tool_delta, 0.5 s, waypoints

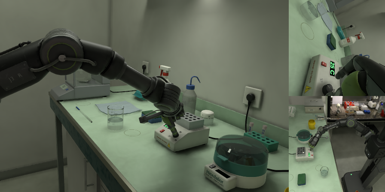R 117 325 807, 38 90 23, -10 -21 97, 23, tips 16 24 113, 17 76 113, 6 50 71, -12 46 63, -26 44 58. Camera 414, 1 26 97, 100 -5 0

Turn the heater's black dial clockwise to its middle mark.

R498499521500500498501t500500500i500501500m500500500r500501499l500500500
